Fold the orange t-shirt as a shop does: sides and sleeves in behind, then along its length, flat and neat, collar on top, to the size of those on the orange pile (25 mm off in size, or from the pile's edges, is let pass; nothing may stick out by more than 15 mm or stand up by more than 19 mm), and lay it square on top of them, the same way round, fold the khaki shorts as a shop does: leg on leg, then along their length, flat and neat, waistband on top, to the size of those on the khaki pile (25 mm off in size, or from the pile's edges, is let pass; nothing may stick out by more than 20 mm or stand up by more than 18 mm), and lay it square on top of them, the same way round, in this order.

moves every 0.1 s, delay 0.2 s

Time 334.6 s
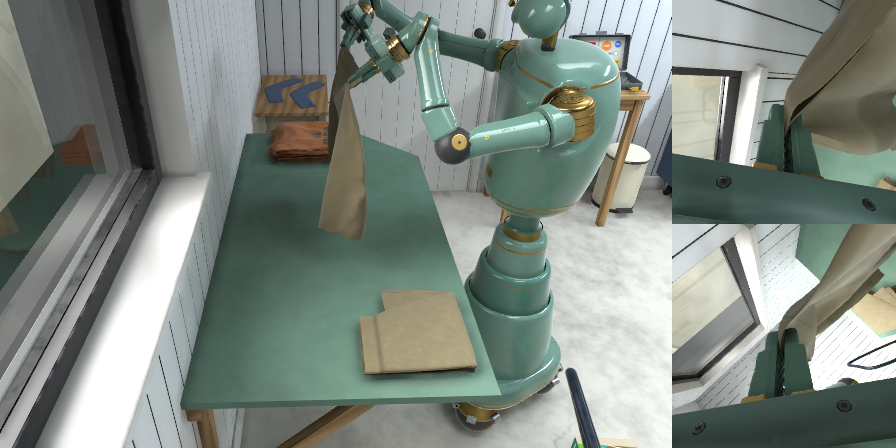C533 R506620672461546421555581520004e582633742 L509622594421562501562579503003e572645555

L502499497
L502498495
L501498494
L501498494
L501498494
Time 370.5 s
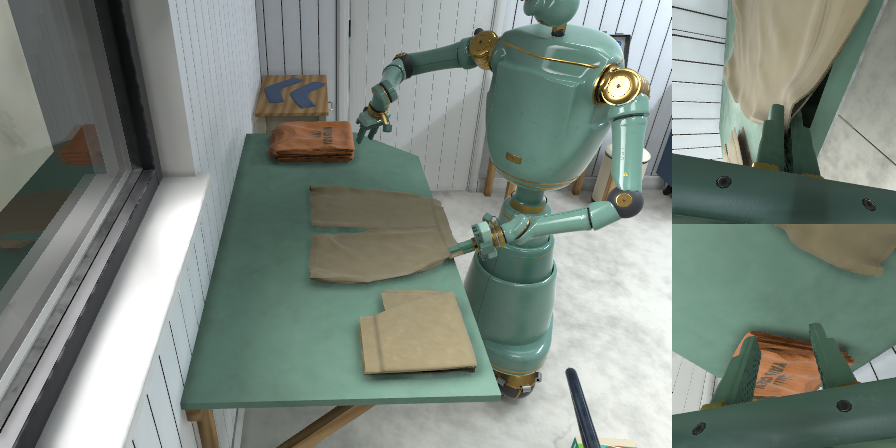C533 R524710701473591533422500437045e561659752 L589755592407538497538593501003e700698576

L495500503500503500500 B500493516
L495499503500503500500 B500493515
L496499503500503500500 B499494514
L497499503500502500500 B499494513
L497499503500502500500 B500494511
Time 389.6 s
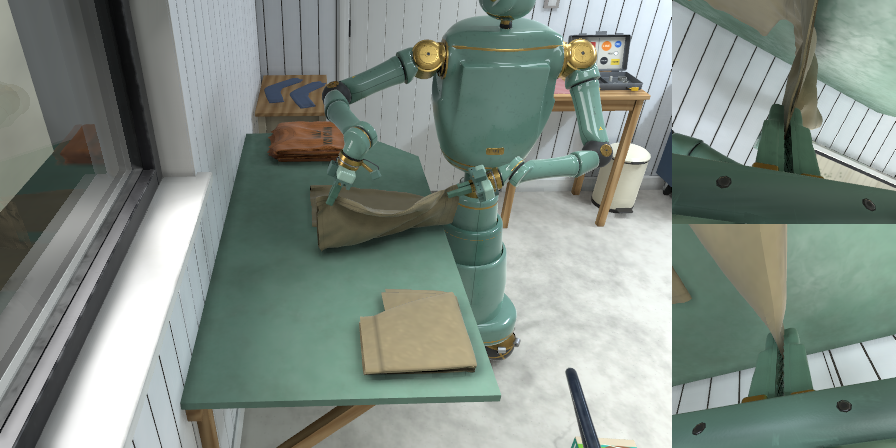C533 R493709595460591495502496400003e499655668 L587720622406534497511524403003e707695645

R495485539498500498500 L501498511493502500500
R496487539498500498500 L501498511493502500500
R496489537498500498500e503448530 L501498510493503500500
R497490533498501498500e506456528 L501499509493503500500
R497492527497501498500 L500499507493502500500
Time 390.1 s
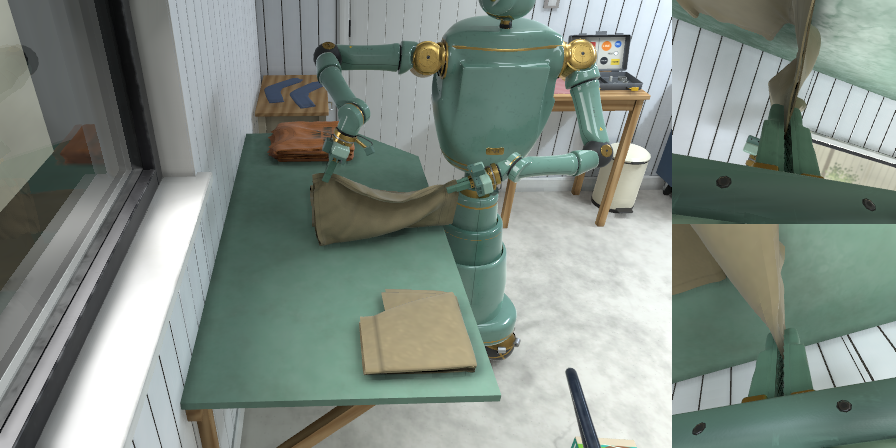C533 R490702613461592491502491400003e494628686 L587719627406534497507512401003e709696647

R498495521 L500499506494502500500
R499497512499500499500 L501499503496502500500
hold
hold
hold
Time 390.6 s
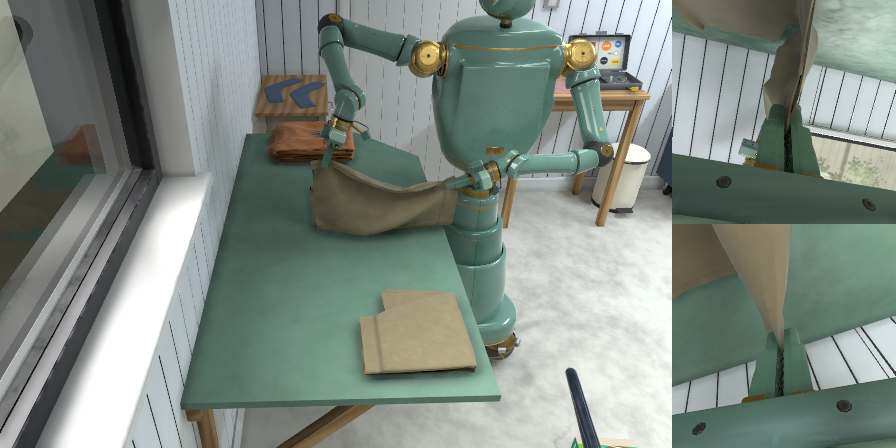C533 R489698628463592487502487401003e497611696 L587718631406534498502499400003e709696648

hold
hold
hold
hold
hold
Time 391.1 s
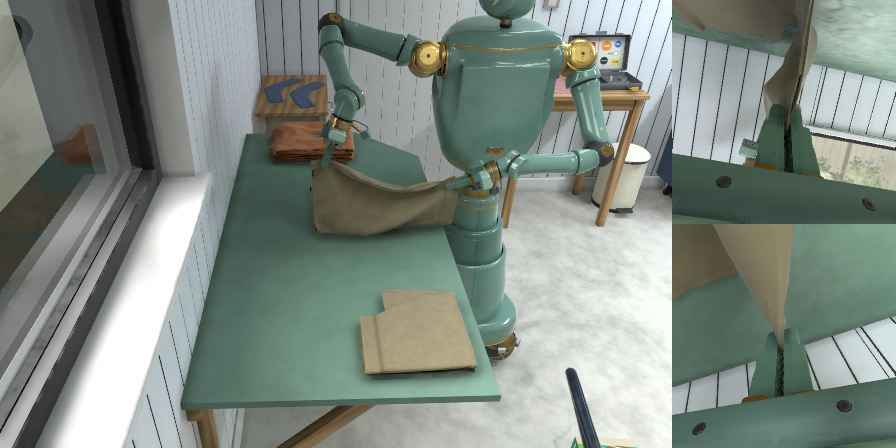C533 R489698628463592487501487401003e497611696 L587718631406534498502499400003e709696647

hold
hold
hold
hold
hold
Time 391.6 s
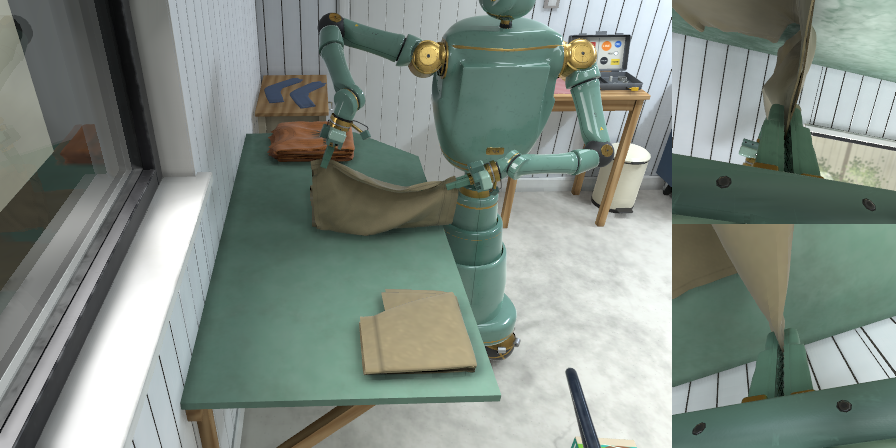C533 R489698628463592487501487401003e497611696 L587718631406534498502499400003e709696647

hold
hold
hold
hold
hold
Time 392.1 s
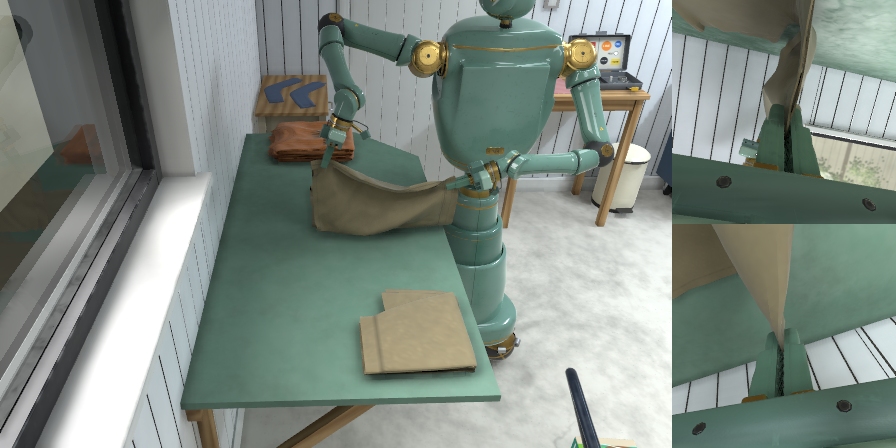C533 R489698628463592487501487401003e497611696 L587718631406534498502499400003e709696647

hold
hold
hold
hold
hold
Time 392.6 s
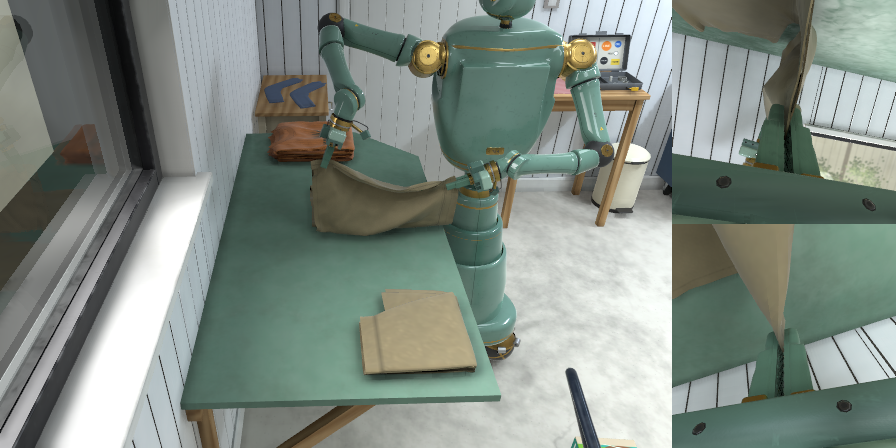C533 R489698628463592487501487401003e497611696 L587718631406534498502499400003e709696647

hold
hold
hold
hold
hold
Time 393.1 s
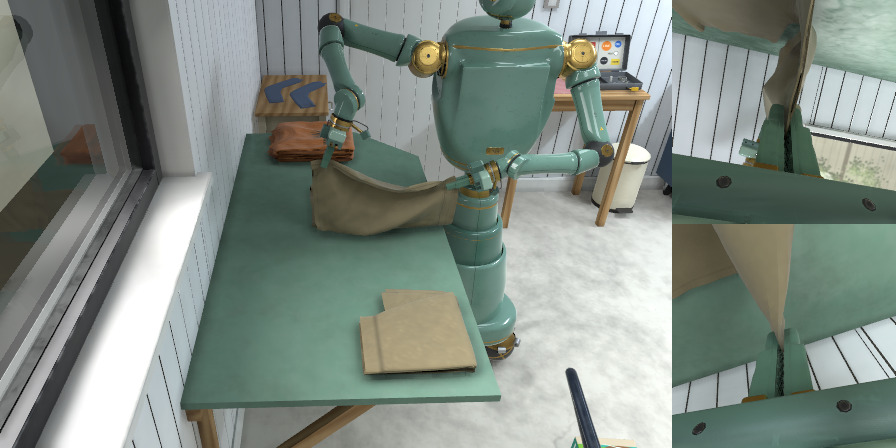C533 R489698628463592487501487401003e497611696 L587718631406534498502499400003e709696647

hold
hold
hold
hold
hold
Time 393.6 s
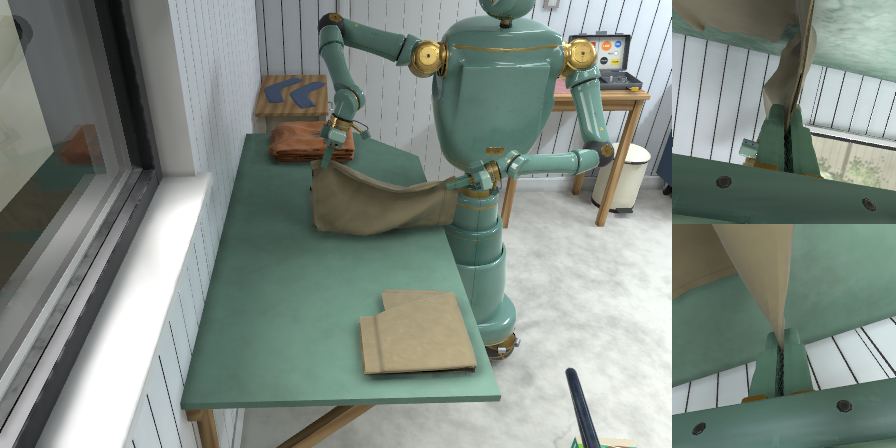C533 R489698628463592487501487401003e497611696 L587718631406534498502499400003e709696647

hold
hold
hold
hold
R500499499 L500500500 B499500500
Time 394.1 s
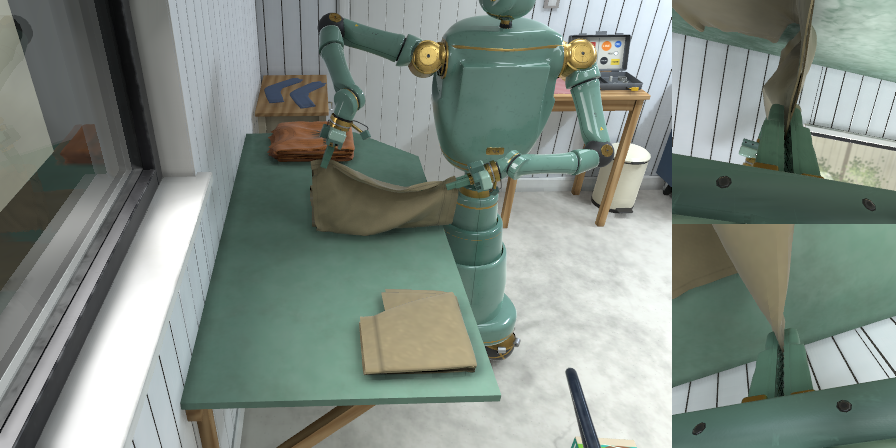C533 R489698628463592487501487401003e497611696 L587718631406534498502499400003e709696647

R500499498 L500500498 B498500500
R500499497 L500499497 B497500500
R500499496 L500499496 B495500500
R500499495 L501500495 B494500500
R500499494 L501499494 B493500500
